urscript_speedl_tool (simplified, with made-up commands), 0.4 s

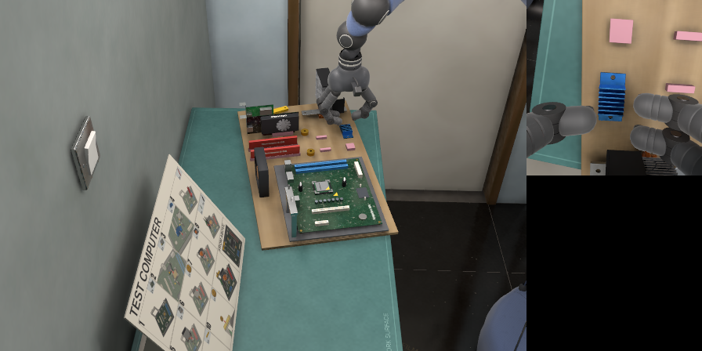R 200 1085 1439, 0 100 -1, -99 0 -14, 29, tips 0 -26 159, 15 25 160, -15 25 160. Base. Camera 1939, -2 67 74, 100 3 0

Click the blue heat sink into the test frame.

speedl(in_tool([0.001, -0.004, 0.066, 0.00, 0.00, 0.00]), a=5)
rq_move(207)
set_thumb([0.000, 0.000, 0.000])
set_index([0.000, 0.000, 0.000])
set_middle([0.000, 0.000, 0.000])
set_base([0.000, 0.000, 0.000])
